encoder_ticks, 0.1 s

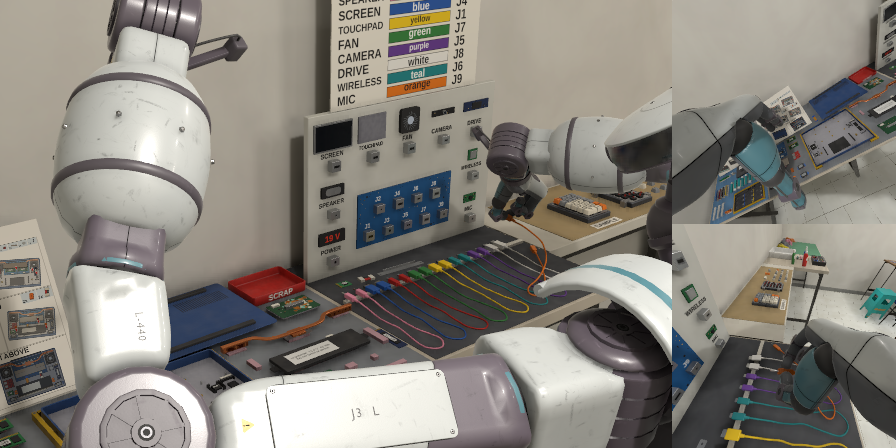R joints 118 58 -92 87 50 -91 139, 860 -533 125, 42 1 -91, -17 -98 -9, 0, tips 24 45 132, 29 69 136, 9 56 78. L joints 130 77 -55 110 86 -98 30, 609 460 483, 0 0 -100, -100 0 0, 119, tips 21 14 152, 30 -130 154, 6 -130 154. Torso joints 376. Base. Camera -397 959 887, 72 -58 -38, -63 -78 1
3395,2710,1006,3040,2617,1010,3632,0,24,45,132,29,69,136,9,56,78,3526,2926,1417,3296,3031,930,2393,119,21,14,152,30,-130,154,6,-130,154,376,0,0,2048

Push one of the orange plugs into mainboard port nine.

3377,2663,1011,2936,2631,1071,3599,0,26,56,128,30,57,128,9,55,79,3526,2926,1418,3295,3031,930,2393,119,21,14,152,30,-130,154,6,-130,154,375,0,0,2048
